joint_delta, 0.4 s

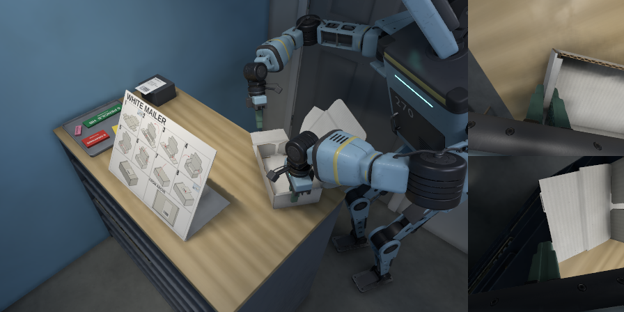R joints 106 61 -93 93 107 -64 -151, 522 -302 21, 2 43 -90, 6 90 44, 0. L joints 127 19 -114 87 -79 70 59, 541 88 48, 0 0 -100, -8 -100 0, 9. Torso joints 403. Base. Camera 863 635 836, -17 -69 -71, -97 26 -2

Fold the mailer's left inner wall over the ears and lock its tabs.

R493496493495499511495500 L498499499498500500500491 T501 B500500500
